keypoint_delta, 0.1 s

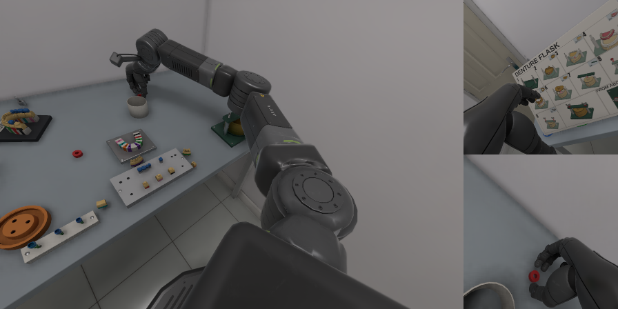R -265 419 603, 0 100 -1, -76 1 65, 28, tips 15 26 124, 23 69 125, 7 69 125, -10 40 66, -21 39 59. L -433 233 -246, -29 94 17, 81 34 -48, 96, tips 15 12 123, 21 -106 124, 4 -106 125, -13 -107 122, -28 -104 102. Base. Head -60 43. Camera 1202, 16 75 64, 98 -21 0

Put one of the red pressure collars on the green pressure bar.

R501511500501500497495499504t500498500i500501500m500500500r500500501l500500500 L500500500
